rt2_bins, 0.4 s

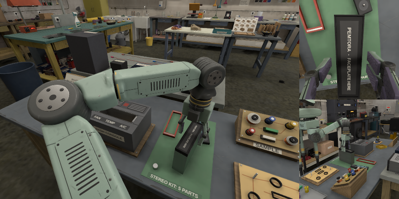R 625 -5 141, 0 0 -100, -28 -96 0, 67. Base. Camera 239 28 545, 78 26 -58, 32 -95 0

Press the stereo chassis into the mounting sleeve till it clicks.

0 128 128 126 128 128 128 113 128 128 128
